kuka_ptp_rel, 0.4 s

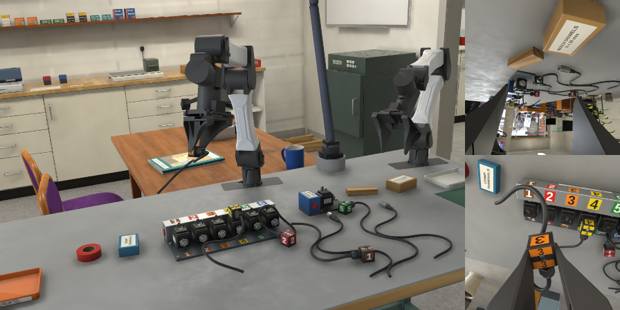R joints -27 16 62 84 92 -56, 369 -506 231, 26 -17 -95, -43 86 -27, 27. L joints 47 -41 142 34 84 -14, 218 119 114, 41 -59 -70, 87 48 10, 75. Camera 1514 -615 551, -94 17 -29, 19 98 -6

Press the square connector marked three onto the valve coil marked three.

R: PTP_REL {A1 8.86, A2 15.48, A3 -19.91, A4 -0.45, A5 -0.03, A6 20.31}
R: GRIP(17.2)
